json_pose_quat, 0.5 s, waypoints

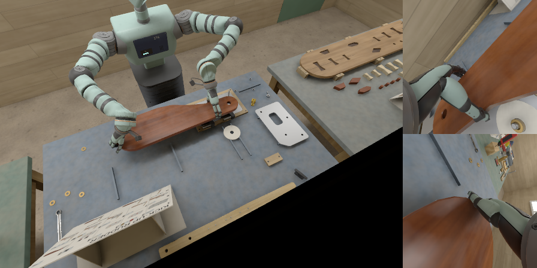R 591 -304 73, -29 17 -94, 1 -98 -18, 0, tips 54 80 67, 20 67 88, 5 70 93. L 611 149 92, 0 0 -100, -100 -1 0, 81, tips 12 10 102, 17 -96 99, 3 -97 99. Base. Camera 1145 -135 845, -48 19 -85, 41 91 -3
{"right": {"position": [0.591, -0.304, 0.073], "rotation": [0.089, -0.986, -0.018, 0.143], "gripper": 0.000, "thumb": [0.054, 0.080, 0.067], "index": [0.020, 0.067, 0.088], "middle": [0.005, 0.070, 0.093]}, "left": {"position": [0.611, 0.149, 0.092], "rotation": [0.001, 0.710, -0.704, -0.001], "gripper": 0.081, "thumb": [0.012, 0.010, 0.102], "index": [0.017, -0.096, 0.099], "middle": [0.003, -0.097, 0.099]}, "base": [0.000, 0.000, 0.000]}

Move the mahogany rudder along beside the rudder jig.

{"right": {"position": [0.528, -0.380, 0.075], "rotation": [0.084, -0.986, -0.017, 0.143], "thumb": [0.054, 0.080, 0.068], "index": [0.019, 0.066, 0.088], "middle": [0.004, 0.070, 0.093]}, "left": {"position": [0.550, 0.071, 0.095], "rotation": [0.000, 0.709, -0.705, 0.002], "gripper": 0.080, "thumb": [0.016, -0.012, 0.105], "index": [0.017, -0.081, 0.103], "middle": [0.003, -0.090, 0.101]}}
